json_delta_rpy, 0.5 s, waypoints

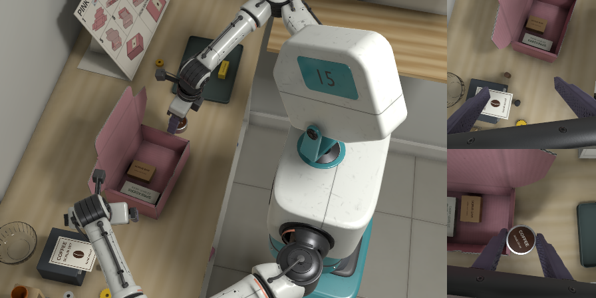R 484 -210 940, 24 -3 -97, -13 -99 0, 57. L 527 175 1019, 15 -34 -93, -91 -41 0, 128. Base. Camera 83 718 2399, 14 -51 -85, -95 -30 2

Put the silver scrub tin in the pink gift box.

{"right": {"position": {"x": 7.7, "y": 86.8, "z": -2.3}, "rotation": {"roll": 0.4, "pitch": -0.3, "yaw": 3.5}, "grip": 0.42}, "left": {"position": {"x": -0.2, "y": 0.1, "z": -0.2}}, "base": {"forward": -0.1, "left": 0.0, "turn_left": 0.0}}
